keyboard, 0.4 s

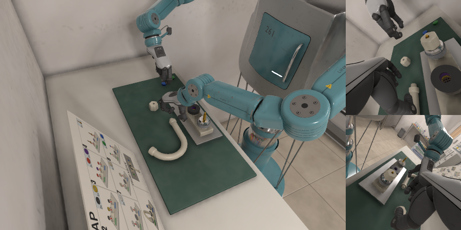R -19 564 771, 0 100 1, 42 1 -91, 24, tips 16 20 107, 16 74 108, 6 43 74. L 19 621 630, 0 100 0, 80 0 -60, 29, tips 16 -16 107, 16 -78 108, 6 -44 74. Base. Camera 1480, 2 70 71, 100 -3 0

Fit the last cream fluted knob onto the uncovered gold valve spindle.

R> a17 f2 w8 e16
